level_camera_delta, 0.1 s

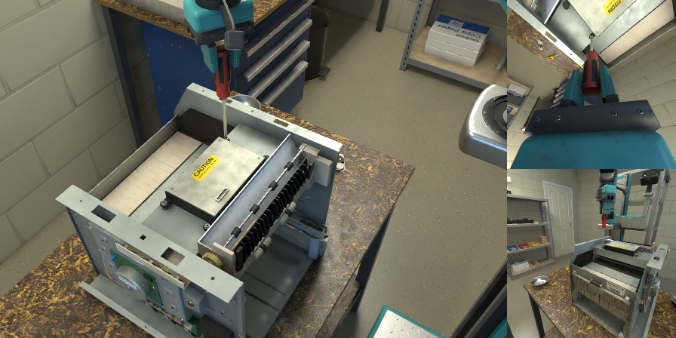R -53 446 659, 0 100 0, -90 0 -44, 27. Camera 941, 0 73 68, 100 0 0

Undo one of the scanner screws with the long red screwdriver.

R498503500500443500490
